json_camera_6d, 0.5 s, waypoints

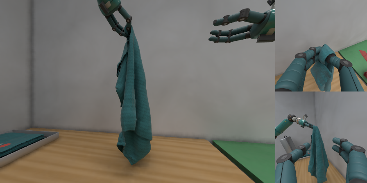R 265 -207 326, -85 -19 50, 50 0 86, 60, tips 0 -39 145, 12 38 147, -12 38 147. L -49 -272 441, 50 45 74, 82 3 -57, 0, tips 0 11 146, 12 -5 148, -12 -6 148. Base. Head -12 0. Camera 318, 0 -100 0
{"right": {"position": [0.265, -0.207, 0.326], "rotation": [0.168, -0.981, -0.093, 0.505, 0.004, 0.863], "gripper": 0.060, "thumb": [0.000, -0.039, 0.145], "index": [0.012, 0.038, 0.147], "middle": [-0.012, 0.038, 0.147]}, "left": {"position": [-0.049, -0.272, 0.441], "rotation": [0.275, -0.894, 0.353, 0.822, 0.029, -0.568], "gripper": 0.000, "thumb": [0.000, 0.011, 0.146], "index": [0.012, -0.005, 0.148], "middle": [-0.012, -0.006, 0.148]}, "base": [0.000, 0.000, 0.000], "head": [-0.208, -0.001]}

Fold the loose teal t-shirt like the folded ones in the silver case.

{"right": {"position": [0.265, -0.207, 0.325], "rotation": [0.168, -0.981, -0.094, 0.505, 0.004, 0.863], "gripper": 0.060, "thumb": [0.000, -0.039, 0.145], "index": [0.012, 0.038, 0.146], "middle": [-0.012, 0.039, 0.147]}, "left": {"position": [-0.058, -0.273, 0.441], "rotation": [0.144, -0.900, 0.413, 0.956, 0.019, -0.292], "gripper": 0.000, "thumb": [0.000, -0.021, 0.126], "index": [0.012, 0.023, 0.132], "middle": [-0.012, 0.020, 0.133]}, "base": [0.000, 0.000, 0.000], "head": [-0.208, 0.000]}
